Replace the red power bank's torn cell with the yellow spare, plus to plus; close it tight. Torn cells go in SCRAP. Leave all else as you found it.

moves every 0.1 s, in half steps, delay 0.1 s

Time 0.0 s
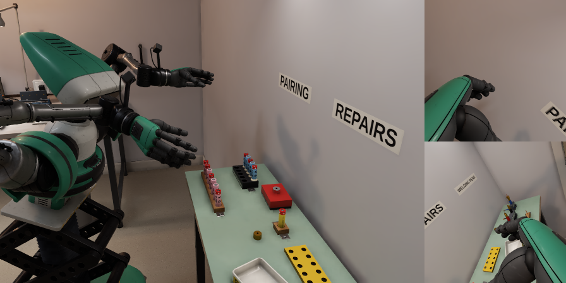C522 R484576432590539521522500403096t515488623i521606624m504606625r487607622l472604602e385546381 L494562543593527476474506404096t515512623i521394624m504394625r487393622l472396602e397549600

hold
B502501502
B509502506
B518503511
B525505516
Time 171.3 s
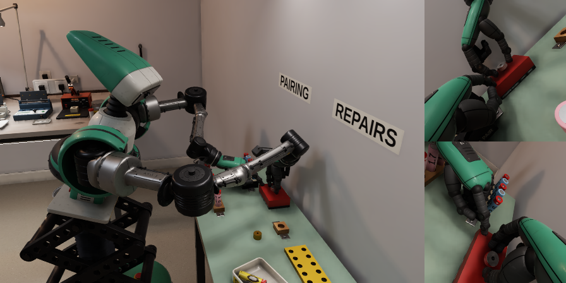C522 R550638485500600500480500598031t515524625i524569626m506570625r490541566l479540559e490597416 L527647498539592495409539511000t533422594i529390621m505460565r490462558l478463554e481592587

hold
Li498509503
hold
Rt500506500i500494500m500495500
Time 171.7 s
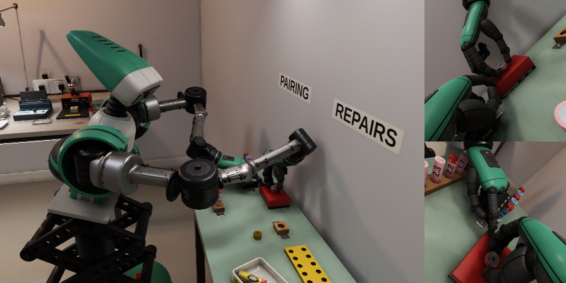C522 R549638484500600500463500593031t515524625i524569626m506570625r490541566l479540559e492597421 L527647498539592495409539511000t533422594i529390621m505460565r490462558l478463554e481592587

hold
Rt500506500i500494500
R500500500500502500500t500501500i500494500m500495500
Ri500494499m500495500
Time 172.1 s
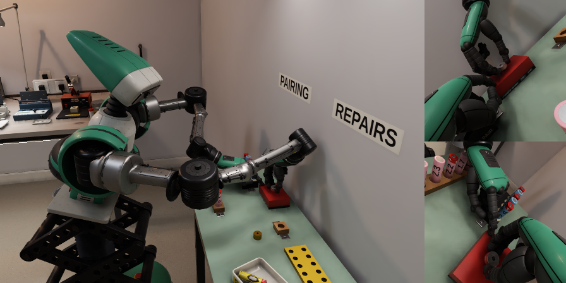C522 R549638484500600500463500593021t515528625i524563626m506565625r490541566l479540559e492597421 L527647498539592495409539511000t533422594i528390621m505460565r490462558l478463554e481592587

R500500500500504500500i500493499
R500500500500508500500t500503499i500498499m500500499e498492490
R501500498500510500500t501510497i499498499m500498498r500500499l500500499 Li499509504
R503500499500532500500t502515496i499496499m500496498r500500497l500500497
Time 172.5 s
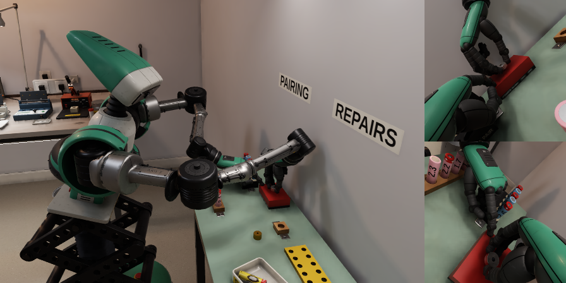C522 R549638485500600500467500594018t515528625i524559625m506563625r490541566l479540559e491597419 L527647498539592495409539511000t533422594i529390621m505460565r490462558l478463554e481592587

R502502501498566499500t502516496i498493498m500493498
R502502501498590499500m500493498r500500497 Li500507503
R502504501501598498500i498492497r500500497l501501498e462480430 Li500507503
R504506502501598498500m500493497l501501498 Li499508503
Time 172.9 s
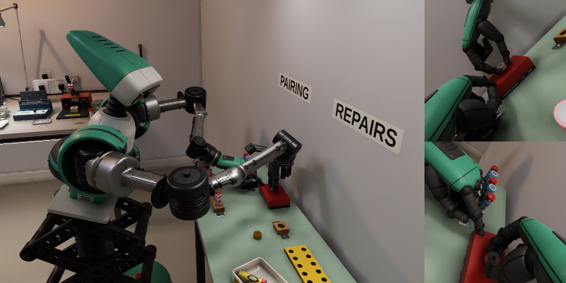C522 R549638485500600499518501598016t515530624i524559626m506563625r490540563l479540557e486596408 L527647498539592495409539511000t533422594i529390622m505460565r490462558l478463554e481592587

R504506502501594498500r500500497l501501498
R504506500501592498500i499493498r500500497l500500498 Li499510502
R503504499501592498500e497468501 Li499508502
R503504499500594500500m500494498r500501497l500500498 Li500507502
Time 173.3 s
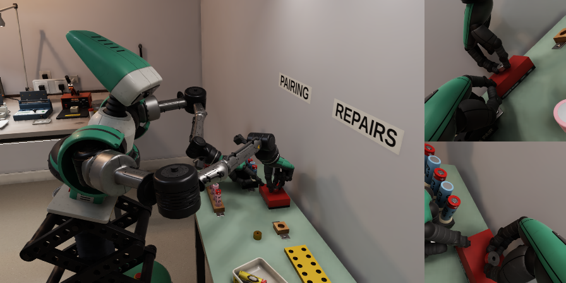C522 R549638485500600500577500564016t515530624i524559625m506562625r490540559l479541554e481590401 L527647498539592495409539511000t533422594i529390622m505460565r490462558l478463554e481592587

R504504500498598499500 Li500507502
R505504498498600499500e530482554
R505502498499600497500r499501499l500501499 Li499507501
R503502499499600497500e534484579 Li499508502
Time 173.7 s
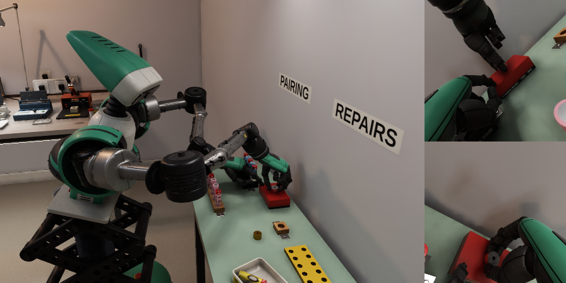C522 R550638486500600501600500498016t514530624i524559625m506563625r490541557l479541552e485585407 L527647498539592495409539511000t533422594i529389621m505460565r490462558l478463554e481592587

R503502499498600499500 Li499509502
R503502499497600501500t503515496r500501499
R501502498497600501500e525504595 Li499509503
R500502500497586501500e515492584 Li499510503
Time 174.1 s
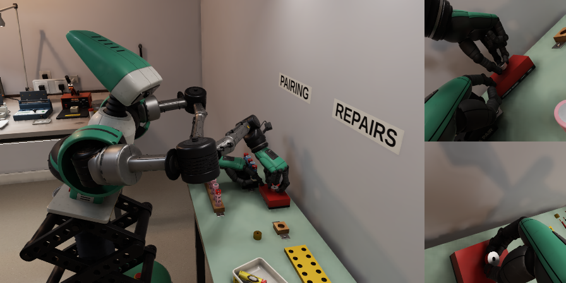C522 R550639485500600502572501431016t514530624i524558625m506563625r490542556l478542551e491583424 L527647498538592495409539511000t533422594i529390621m505460565r490462558l478463554e481592587

R500502500497550501500
hold
hold
R500500500499496502500t504514496i498494498 Li498510503
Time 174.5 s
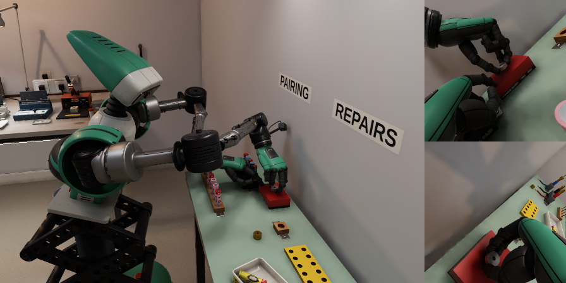C522 R550639485500600500547500412016t514530624i524558625m506563625r490543556l478542551e493583435 L527647498539592495409539511000t533422594i529390621m505460565r490462558l478463554e481592587

R500500500500486500500t502506499i499497499m500497499
R500500500500472500500t499500500i501500500m500501500e495490476 Li499511504
R500500500499458502500t499499500i500501500
R500500500499432502500t499498500i500502500m500502500 Li499510504
